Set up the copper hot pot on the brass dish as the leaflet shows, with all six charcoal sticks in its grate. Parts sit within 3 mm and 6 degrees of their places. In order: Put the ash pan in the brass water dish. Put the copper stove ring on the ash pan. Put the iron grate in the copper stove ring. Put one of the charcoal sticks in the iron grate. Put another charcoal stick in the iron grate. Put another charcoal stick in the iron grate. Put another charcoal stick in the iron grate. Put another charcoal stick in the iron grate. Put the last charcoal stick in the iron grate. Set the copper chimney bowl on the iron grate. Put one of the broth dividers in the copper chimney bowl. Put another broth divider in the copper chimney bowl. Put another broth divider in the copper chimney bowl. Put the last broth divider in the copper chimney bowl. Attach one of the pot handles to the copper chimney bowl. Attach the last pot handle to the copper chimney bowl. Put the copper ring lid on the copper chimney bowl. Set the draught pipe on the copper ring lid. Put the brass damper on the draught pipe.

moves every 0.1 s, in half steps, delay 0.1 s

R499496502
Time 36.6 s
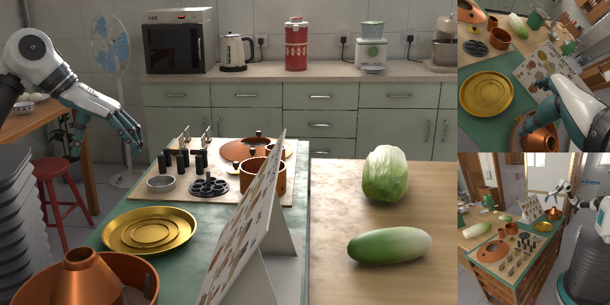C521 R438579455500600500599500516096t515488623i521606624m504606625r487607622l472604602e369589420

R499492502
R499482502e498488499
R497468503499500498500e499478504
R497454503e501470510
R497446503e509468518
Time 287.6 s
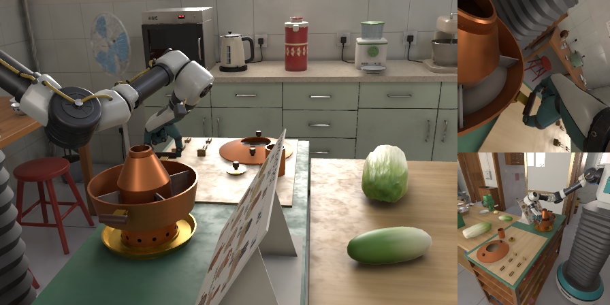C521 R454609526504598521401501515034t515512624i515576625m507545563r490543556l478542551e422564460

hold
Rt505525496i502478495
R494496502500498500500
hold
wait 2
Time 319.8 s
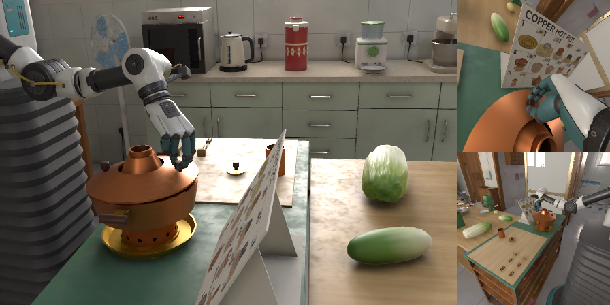C521 R470598480490599506570511430011t515533624i523558625m505559625r490543556l478542551e385557529

R501506502500500506500
R501504504500500506500
R501502504499500504500t503523491m500488493
hold
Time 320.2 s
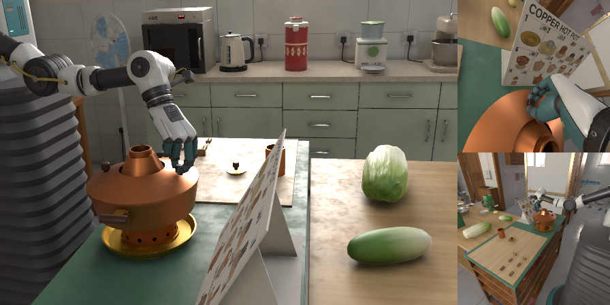C521 R470600480487599506570514430011t515533624i523558625m505559625r490543556l478542551e387555529

R499498502501500502500
hold
hold
hold
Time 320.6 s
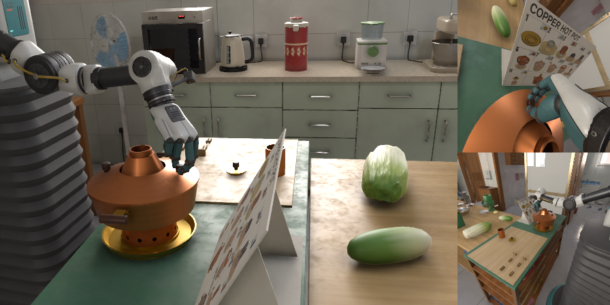C521 R470600480486599506570514430011t515533624i524558625m506559625r490543556l478542551e388553529

Rt502512496i499494498m500494497
Rt500499500i500499500m500499500
R497496503t500498500i500502500m500502500
R497492503t500496500i500504500m500505500
R497484503t500496500i500508500m500507500r500499502l500499501
R499474502t500496500i500508499m500506500r500497503l501497503
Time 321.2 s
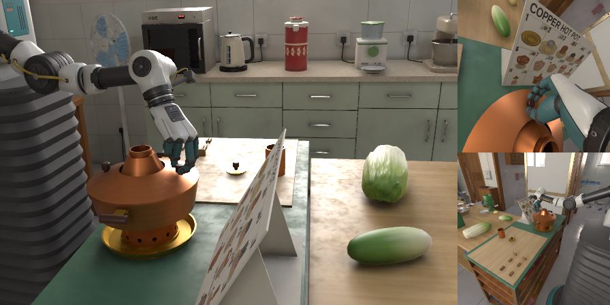C521 R470599480485599506570515430018t514529624i524562626m506562625r490543556l478542551e388553529

R499464502t500499500i500504500m500503500r500499505l500499504
R499460502r500499503l501499503
R499470502i500499500m501500500r500501505l500501504
Rr500499505l501499504
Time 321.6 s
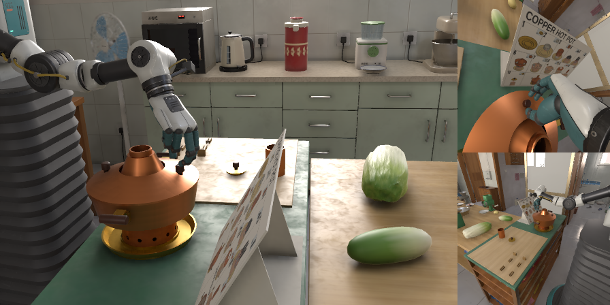C521 R470594480486599506570515430025t514527624i524567626m506567625r490541561l478540555e388552529

Rr500499505l501499504
hold
hold
R503482489t501487500i500513500m500513500
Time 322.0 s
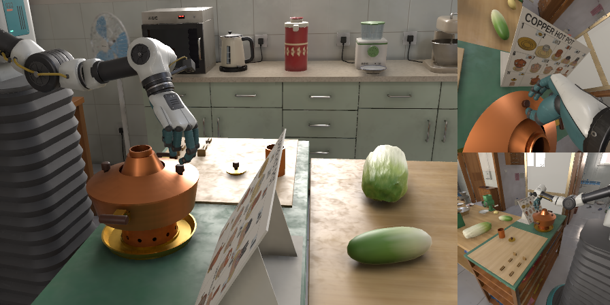C521 R470593480485599506570515430024t514527624i524566625m507567625r490540566l479539559e388552529

R505466472t501475500i500525500m500525500
R498454442t500474500i500525500m500525500
R484460428t500483500
R469466428i500506500
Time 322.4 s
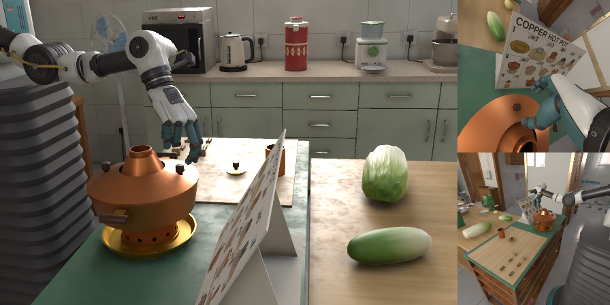C521 R471588473485599506570515430073t515503624i524591625m507591625r490540566l479539559e390547525

R465476448
R474486474
R488492493
R497494503
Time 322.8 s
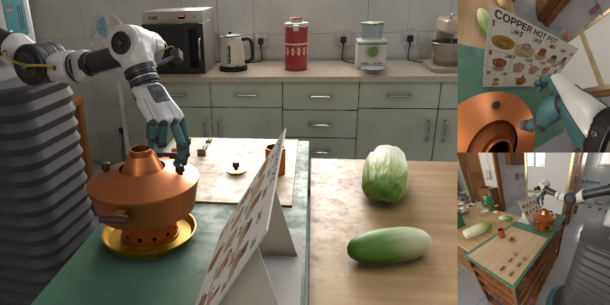C521 R466585463486599506570515430080t515499624i524594626m507594625r490540566l479539559e388546519

hold
hold
B501501503
B503505512
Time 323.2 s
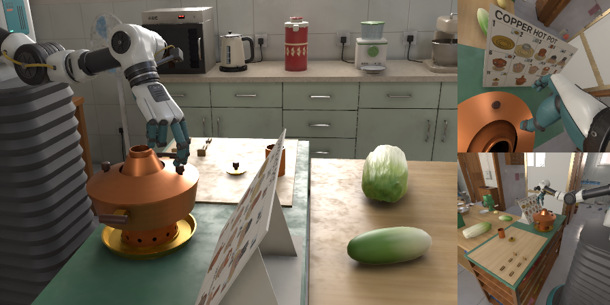C521 R466584464485599506570515430080t515499624i524594626m507594625r490540566l479539559e388546518

B506510525
B508516539
B511521552
B513526562
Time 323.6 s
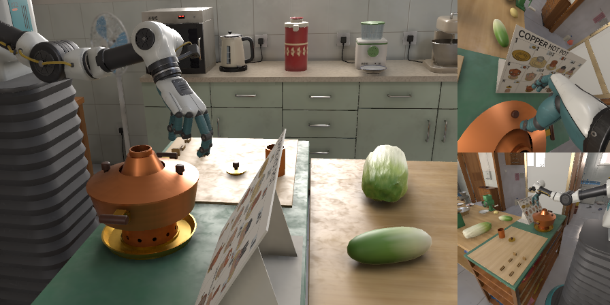C521 R479584478485599505575515436080t515499624i524594626m507594625r490540566l479539559e396546525

B515529570
B516532576
B516532579
B516533580
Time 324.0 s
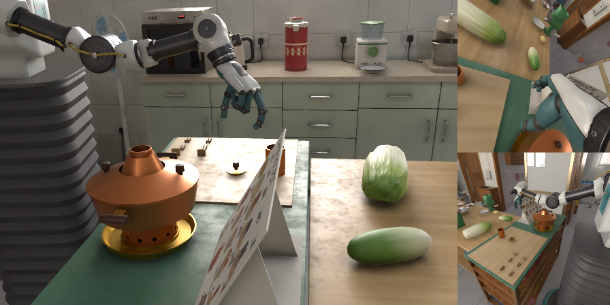C521 R509585523484599502587515452080t515499624i524594626m507594625r490540566l479539559e416546550

B516532577
B515530573
B514527567
B512524558
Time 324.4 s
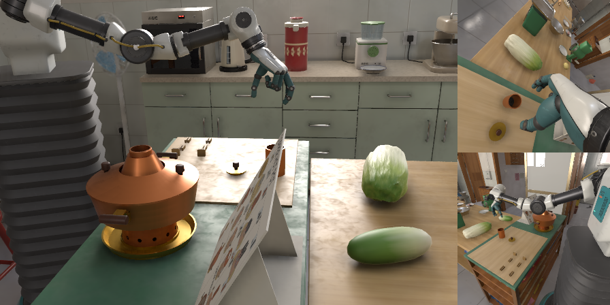C521 R529584574484599498595515472080t515499624i524594626m507594625r490540566l479539559e432546581

B510519546
B507514534
B504508520
hold
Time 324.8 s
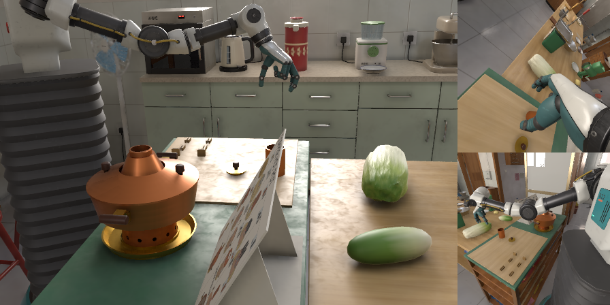C521 R535584605484599496598515484080t515499624i524594626m507594625r490540566l479539559e439546602

hold
hold
hold
hold
